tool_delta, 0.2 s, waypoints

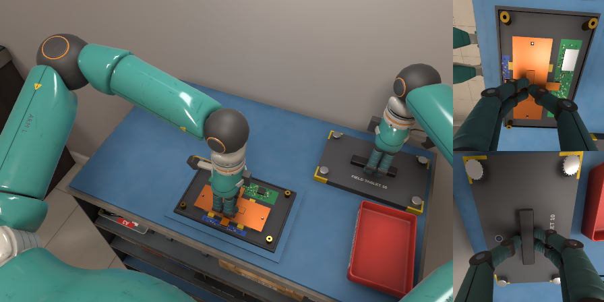R 312 658 463, -2 100 -1, -41 -2 -91, 16, tips 0 -19 145, 12 15 146, -12 15 147. L -13 654 366, 1 100 0, 41 -1 91, 0, tips 0 7 145, 12 -7 146, -12 -7 146. Base. Camera 700, -3 79 61, 100 4 0

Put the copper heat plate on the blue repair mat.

R500500500500500500485t500501500i500499500m500499500 L500501500500500499500t500489495i500509496m500509496 B500500500
